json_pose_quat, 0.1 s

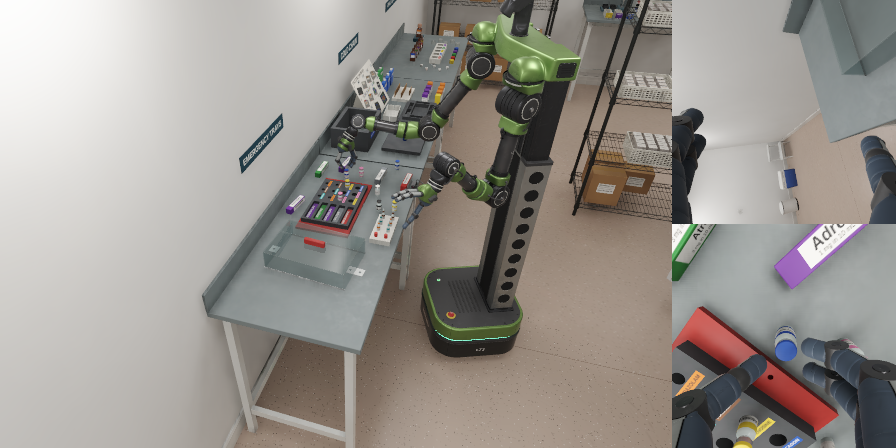R 663 -315 81, 0 0 -100, -91 -42 0, 29, tips 0 -23 146, 12 23 147, -12 23 147. L 528 430 318, 86 40 -33, -31 -11 -94, 126, tips 0 75 145, 12 -74 147, -12 -74 147. Base. Camera 852 1838 1364, -5 -79 -61, -100 7 -2
{"right": {"position": [0.663, -0.315, 0.081], "rotation": [0.001, 0.843, -0.537, 0.000], "gripper": 0.029, "thumb": [0.000, -0.023, 0.146], "index": [0.012, 0.023, 0.147], "middle": [-0.012, 0.023, 0.147]}, "left": {"position": [0.528, 0.430, 0.318], "rotation": [0.493, -0.680, 0.448, -0.305], "gripper": 0.126, "thumb": [0.000, 0.075, 0.145], "index": [0.012, -0.074, 0.147], "middle": [-0.012, -0.074, 0.147]}, "base": [0.000, 0.000, 0.000]}

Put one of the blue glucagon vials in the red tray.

{"right": {"position": [0.663, -0.316, 0.069], "gripper": 0.030}}
